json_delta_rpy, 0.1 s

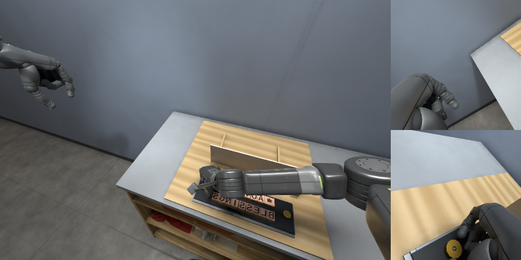R 390 14 896, -4 10 -99, 93 37 0, 18, tips 17 23 106, 17 70 107, 6 43 74, -10 40 66, -21 39 59. L 388 401 1273, 0 0 -100, -98 17 0, 25, tips 15 -19 124, 15 -75 126, 7 -43 74, -10 -40 66, -22 -40 59. Base. Head 7 42. Camera 74 12 1489, 73 9 -67, 12 -99 0

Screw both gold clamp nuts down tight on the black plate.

{"right": {"position": {"x": -0.1, "y": -0.4, "z": -2.5}, "grip": 0.17, "thumb": {"thumb_x": 0.0, "thumb_y": -1.5, "thumb_z": 0.7}, "index": {"index_x": 0.2, "index_y": 2.0, "index_z": 1.7}, "ring": {"ring_x": 0.0, "ring_y": -0.1, "ring_z": 1.3}}}
